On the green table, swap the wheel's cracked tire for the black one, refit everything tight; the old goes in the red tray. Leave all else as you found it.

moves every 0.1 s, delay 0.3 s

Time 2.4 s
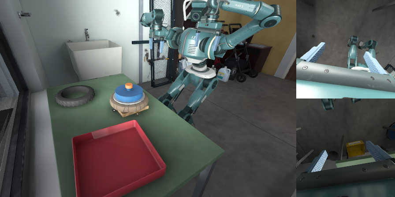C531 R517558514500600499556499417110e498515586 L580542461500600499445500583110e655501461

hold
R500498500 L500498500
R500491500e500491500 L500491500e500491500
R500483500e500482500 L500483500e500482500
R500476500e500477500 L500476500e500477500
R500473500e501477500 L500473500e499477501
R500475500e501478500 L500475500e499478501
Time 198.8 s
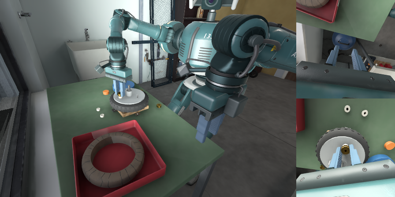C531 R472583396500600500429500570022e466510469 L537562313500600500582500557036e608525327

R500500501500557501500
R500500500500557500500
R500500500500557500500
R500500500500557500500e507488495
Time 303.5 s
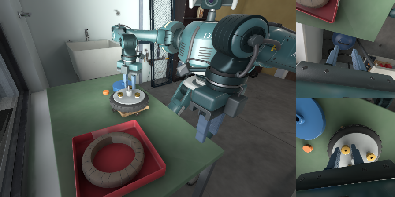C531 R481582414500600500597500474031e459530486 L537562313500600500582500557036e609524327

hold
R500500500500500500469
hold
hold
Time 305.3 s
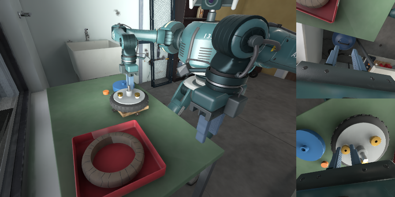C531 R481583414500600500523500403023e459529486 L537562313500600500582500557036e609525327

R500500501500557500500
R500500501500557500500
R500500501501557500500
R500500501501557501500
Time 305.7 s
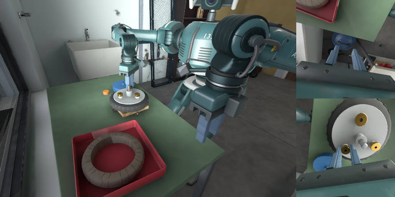C531 R481583414500600500444500417023e459528486 L537562313500600500582500557036e608525327

R500500501500557501500e501495498
R500500501500557500500
R500500500500557500500
R500500500500556501500
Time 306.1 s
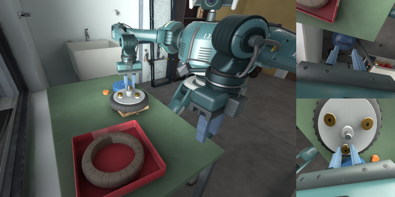C531 R481583414500600500401500487023e459527486 L537562313500600500582500557036e608525327

R500500500500556501500
R500500500500557501500e500495501
R500500500500557501500
R500500500500557501500
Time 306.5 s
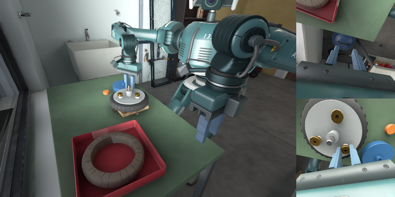C531 R481583414500600500423500564022e459527486 L537562313500600500582500557036e608525327

R500500500500557501500
R500500500500557501500
R500500500501556501500e501493498
R500500500501557501500
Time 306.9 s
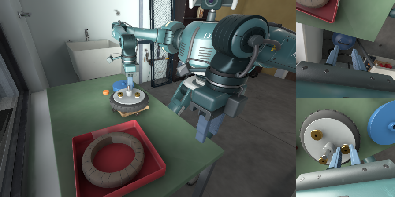C531 R481583414501600500497500600022e459525486 L537562313500600500582500557036e609525327

R500500500501553501510
R500500500500533500509
R500500500500512500500
hold
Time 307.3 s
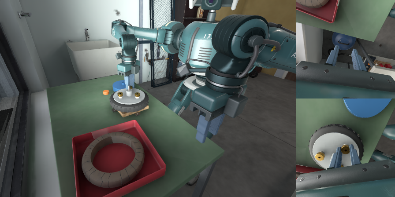C531 R481583414500600500572500570022e460524486 L537562313500600500582500557036e609525327

R500500501501496500500
R500500501500476500500
R500500500500456500500
R500500500500445500500
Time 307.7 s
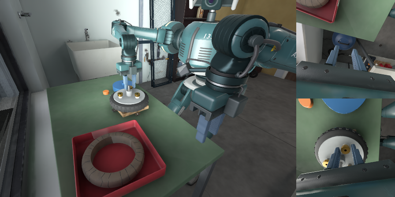C531 R481583414500600500584500555031e460523486 L537562313500600500582500557036e608525327

R500500499500444500500
R500500500500444500500e500500500
R500500500500443500500
R500500500500443499500
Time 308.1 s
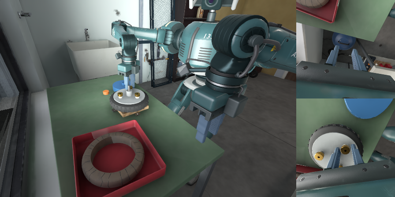C531 R481583414500600500535500594031e459525486 L537562313500600500582500557036e608525327

R500501500500444499500
R500500500500444500500
R500500500500443500500
R500500500500443500500e500498501
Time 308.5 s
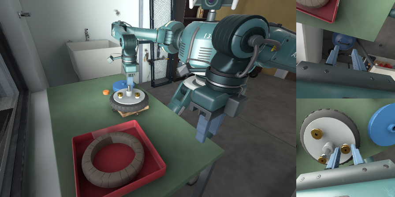C531 R481583414500600500454500589031e459526486 L537562313500600500582500557036e609525327

R500500500500443500500
R500500500500443500500
R500500500500444499500
R500500500500444499500
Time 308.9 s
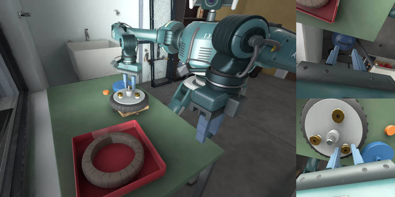C531 R481583414500600500403500525031e459526486 L537563313500600500582500557036e609525327

R500500500500443500500
R500500500500443500500
R500500500500444500500e500500500
R500500500500444499500
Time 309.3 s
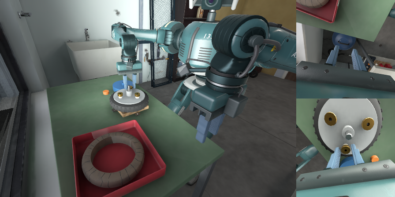C531 R481583414500600500417500445031e459528486 L537562313500600500582500557036e609525327

R500500500500443499500
R500500500501443500500
R500500500500444500500
R500500500500443500500e500500500
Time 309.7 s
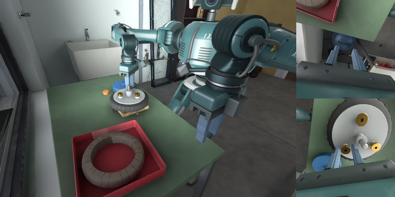C531 R481583414500600500485500401031e459529486 L537562313500600500582500557036e608525327

R500500500500443500500
R500500500500443500500
R500500500500444499500
R500500500500444500500e500498501
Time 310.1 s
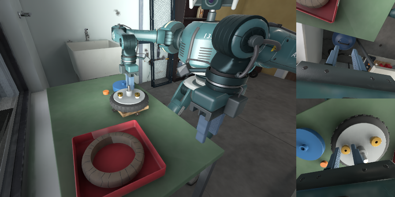C531 R481583414500600500563500423031e459529486 L537562313500600500582500557036e609525327

R500500500500447500500
R500500500501466500500
R500500500501487500500
R500500500500498500500
